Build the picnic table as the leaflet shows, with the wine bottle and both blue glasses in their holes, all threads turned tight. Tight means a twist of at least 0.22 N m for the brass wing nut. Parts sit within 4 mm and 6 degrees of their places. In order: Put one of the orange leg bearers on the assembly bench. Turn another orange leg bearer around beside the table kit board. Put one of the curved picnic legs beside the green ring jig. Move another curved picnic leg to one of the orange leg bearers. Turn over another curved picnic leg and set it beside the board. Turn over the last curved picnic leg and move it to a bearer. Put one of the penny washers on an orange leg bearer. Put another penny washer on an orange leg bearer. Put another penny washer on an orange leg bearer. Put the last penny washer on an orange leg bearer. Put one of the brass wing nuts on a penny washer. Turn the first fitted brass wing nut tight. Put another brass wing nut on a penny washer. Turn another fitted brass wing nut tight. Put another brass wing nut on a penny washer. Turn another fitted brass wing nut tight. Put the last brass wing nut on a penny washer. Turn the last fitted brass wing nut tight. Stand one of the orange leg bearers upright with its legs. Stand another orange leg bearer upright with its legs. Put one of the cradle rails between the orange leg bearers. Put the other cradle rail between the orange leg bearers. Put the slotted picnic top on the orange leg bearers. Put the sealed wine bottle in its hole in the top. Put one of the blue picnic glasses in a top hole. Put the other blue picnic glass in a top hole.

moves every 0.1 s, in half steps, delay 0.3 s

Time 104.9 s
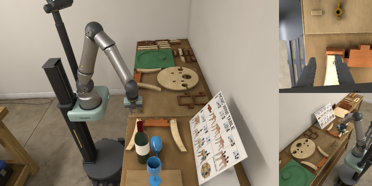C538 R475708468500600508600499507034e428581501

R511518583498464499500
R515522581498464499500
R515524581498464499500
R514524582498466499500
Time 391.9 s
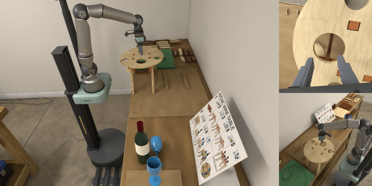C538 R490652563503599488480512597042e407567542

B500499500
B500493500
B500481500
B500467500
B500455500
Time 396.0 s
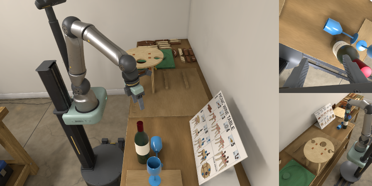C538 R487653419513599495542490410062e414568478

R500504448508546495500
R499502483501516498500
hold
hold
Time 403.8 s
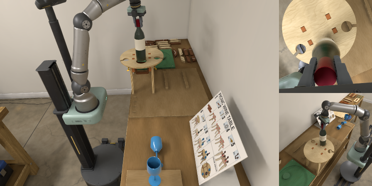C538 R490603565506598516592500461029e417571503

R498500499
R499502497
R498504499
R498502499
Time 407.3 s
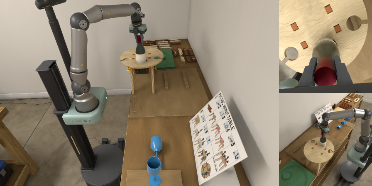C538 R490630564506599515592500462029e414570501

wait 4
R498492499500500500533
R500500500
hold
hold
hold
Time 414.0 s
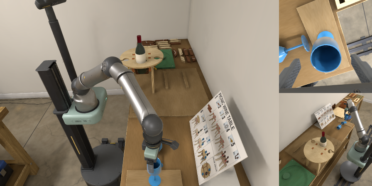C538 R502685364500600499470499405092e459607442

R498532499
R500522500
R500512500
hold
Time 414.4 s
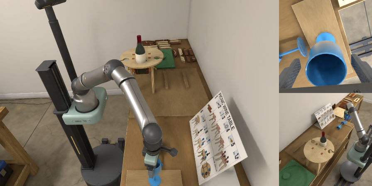C538 R501696364500600500470500405092e461610441

hold
hold
R500498500500500500497
hold
R500500500502500501497
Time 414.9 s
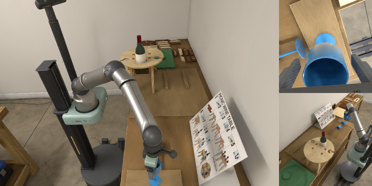C538 R501699364500600500470500405092e462611440

hold
R500502500500500500497
hold
R500500500500500500497
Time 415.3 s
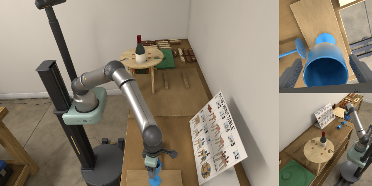C538 R501699364500600500470500405086e462611440

hold
R500500500500500500497
hold
R499500502500500500497
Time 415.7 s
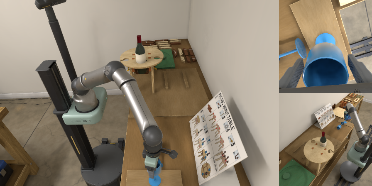C538 R501699364500600500470500405080e462612440

hold
R500498500500500500497
hold
R500500500500500500497
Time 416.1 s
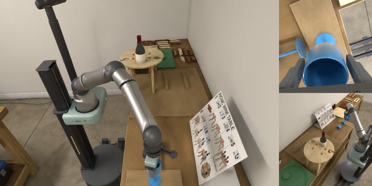C538 R501699364500600500470500405074e462611440

hold
R500500500500500500497
hold
R500500500500500500497
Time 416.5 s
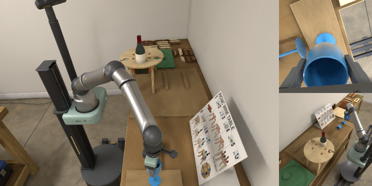C538 R501699364500600500470500405068e462611440

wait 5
R500502500
hold
hold
R500490500
R500478500
R500462500
R501450503500498500500
R498442522500490500500
R495440544500480500500
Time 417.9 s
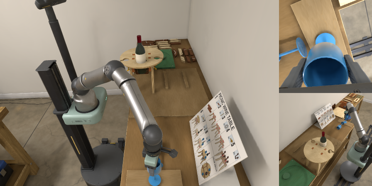C538 R501697364500600500470500405066e461611440

R492444571500468500500
R491446587500458500500
R491446596500454500500
R489448598502454501500
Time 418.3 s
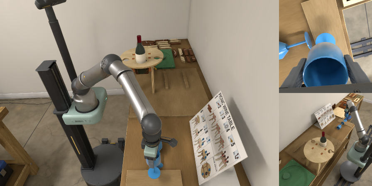C538 R501687367500600500476500403066e458603446

R491450596502454501500
R495452597500454500500
R502460601500452500500
R512472603502450501500
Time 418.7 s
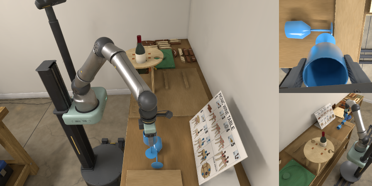C538 R498673390500600500511500401066e449587460

R521482604502448501500
R527488606500446500500
R527490606500446500500
R529492607502448501500
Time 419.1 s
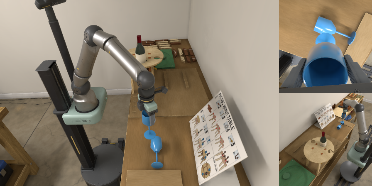C538 R499665412500600500547500412066e437577472

R527492606502448501500
R527492606500446500500
R527490606500448500500
R527490606500448500500
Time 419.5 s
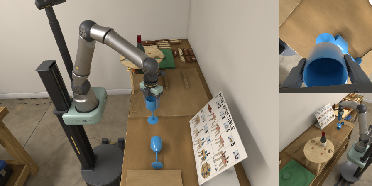C538 R504662435500600500579500438066e431574479

R529492607500446500500
R529492607502448501500
R527492606502448501500
R527492606500446500500
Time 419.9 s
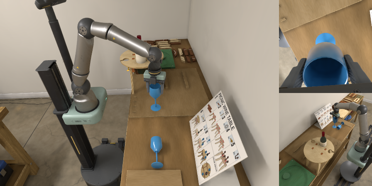C538 R510660459500600500597500475066e428572484

R527490606500446500500
R528492604500448500500
R528492604500448500500
R527492606503448499500
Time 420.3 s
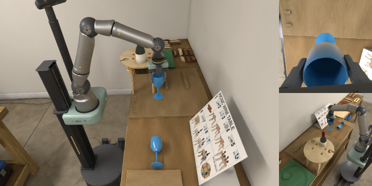C538 R516658483500600500599500516066e430573489

R527492606503448499500
R527492606500446500500
R529492607500446500500
R527492606500448500500
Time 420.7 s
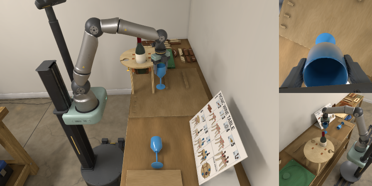C538 R522657503500600499587501550066e435576494

R527492606500452500500
R527494606500460500500
R529496602501474498500
R529498599501486498500
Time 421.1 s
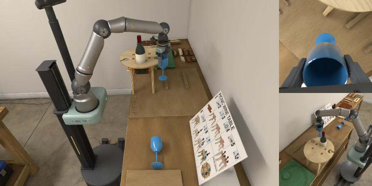C538 R528655530500600499555501583066e444582501

R524498584
R521502568
R516500549
R511500535
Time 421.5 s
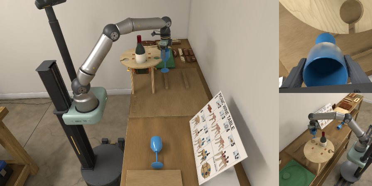C538 R534654550500600500537500593066e454592512

R505500518
hold
hold
R500500500
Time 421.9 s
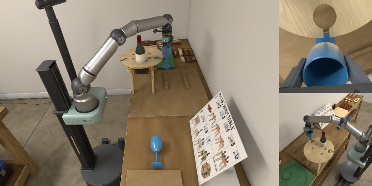C538 R538654564500600499536501593066e460601520

R499500502
R487498506502500501500
R472498510
R464498512
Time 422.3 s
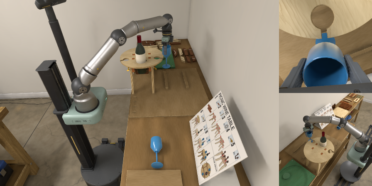C538 R538654565500600500536500593066e460602520

R465500513
R467500514
R467498514
R465498513
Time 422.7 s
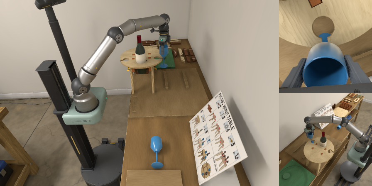C538 R532654567500600500536500593066e456598519

R466500512
R470508509
R477514509
R487524506
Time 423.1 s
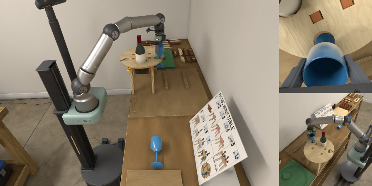C538 R524654570500600500536500593066e451593519

R496530502
R500524500
R500516500
R498512499
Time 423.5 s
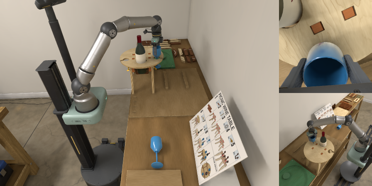C538 R520657572500600500536500593066e447590519

R500508500
R502504501
hold
R500500500
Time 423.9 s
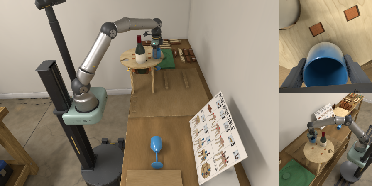C538 R520661572500600500536500593066e448590519

hold
R500500500500500500525
hold
hold
hold
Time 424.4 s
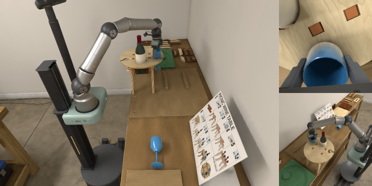C538 R520662572500600500536500593066e448590519

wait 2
R500470500
R500442500
R498430499
R500438493499502502500
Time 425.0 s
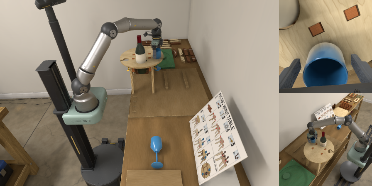C538 R520661572500600500536500593091e448590519

R501458465496508500500
R504478431491512499500
R505484408488516500500
R507484397487520499500
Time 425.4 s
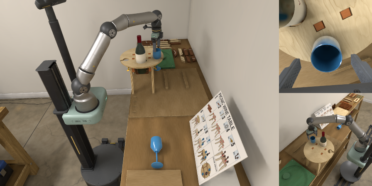C538 R520647570500600500537500593091e447590519

R503484395487520499500
R502486394487520499500
R500500396486520500500
R497518398484522499500
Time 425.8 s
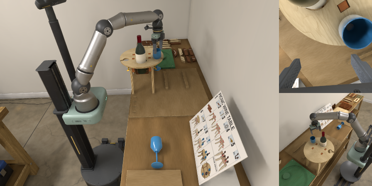C538 R522643550500600491549508587091e443584512

R493538403483524496500
R488550407483524494500
R486556410483524494500
R486556410483524494500
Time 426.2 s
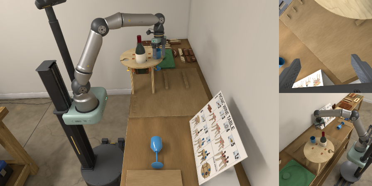C538 R521645527499598480563516576091e439580506

R488556411483522494500
R488556411484522492500
R486556410482522491500
R486554410482522491500
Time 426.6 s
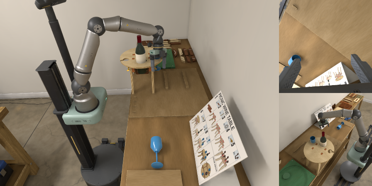C538 R519658507499595468576522561091e435577503

R488554411482522491500
R488554411483522489500
R488554411483522489500
R486554410484520488500
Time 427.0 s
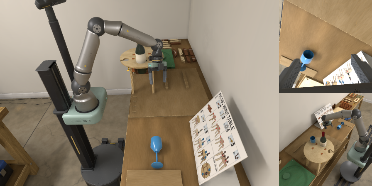C538 R516670487499590456587523544091e436577501

R486556410483520486500
R486554410483520486500
R488554411483520486500
R488554411483520486500e543532506
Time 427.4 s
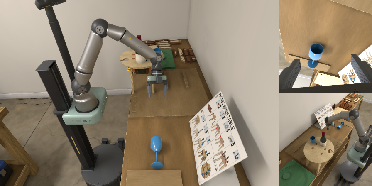C538 R513682467498584445595519526091e440580502

R487554413484518485500e545536508
R487554413484516485500e551544514
R489556414484516485500e556552517
R489556417485514486500e557558511
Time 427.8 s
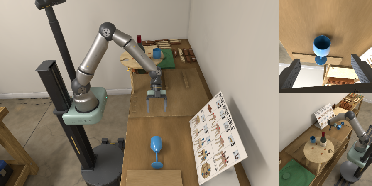C538 R510695447497576435599511509091e449586503

R493552426491508492500e551554502
R494548439495504497500
R496540455
R499530468
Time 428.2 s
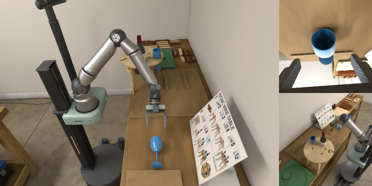C538 R508707428497569427600501497091e461597506

R499514483
R500504496
hold
hold
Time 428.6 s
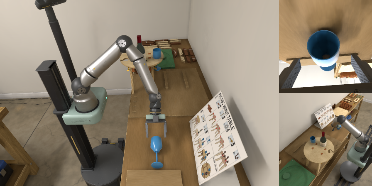C538 R507715419497568426600500496091e469606505

R499520480
R495538459500498500500
R497540457
R496530469
R498520477
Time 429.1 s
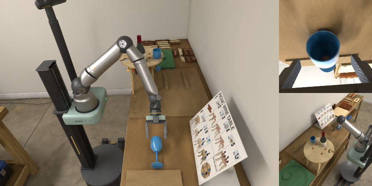C538 R508716418497568426600500496091e471608504

R501514484
R500506493
hold
hold
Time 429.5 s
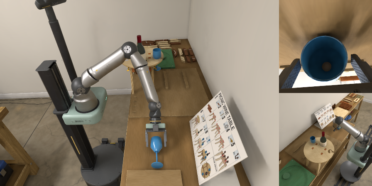C538 R507724409497568426600500497091e476615501

hold
R500500500500500500497
hold
R500500500500500500497
hold
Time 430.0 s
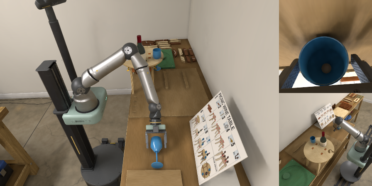C538 R507725408497568426600500497091e476616501

R500500500500500500497
hold
R500500500500500500497
hold
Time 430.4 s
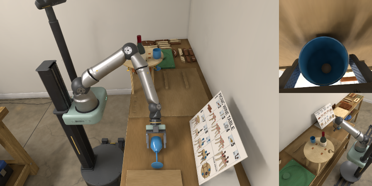C538 R507725408497568426600500497085e476616501

R500500500500500500497
hold
R500500500500500500497
hold
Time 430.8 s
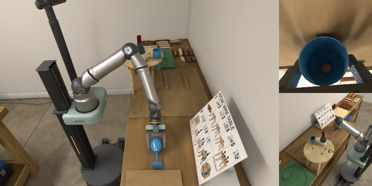C538 R507725408497568426600500497079e476616501

R500500500500500500497
hold
R500500500500500500497
hold
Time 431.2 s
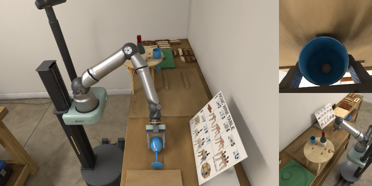C538 R507725408497568426600500497073e476616501

R500500500500500500497
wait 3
R500486500
R500468500501498503500
R498452503505490515500
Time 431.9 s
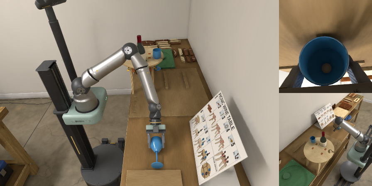C538 R507725408497568426600500497067e476616501

R496444507507480530500
R494446510509472541500
R492452512511468550500
R492456512512466551500
